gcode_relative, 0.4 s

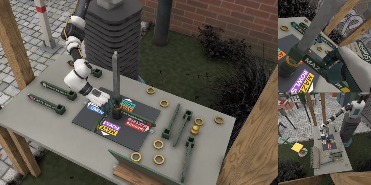R 519 -580 154, 21 9 -97, 90 38 23, 5, tips 19 43 122, 22 65 124, 3 62 128, -10 40 66, -22 39 60. Base. Camera 1158 -1139 1187, -42 53 -73, 75 66 4

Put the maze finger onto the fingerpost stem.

G91 G1 X0.8 Y-1.2 Z-27.1 A2.0 B0.4 C0.3 S0.0
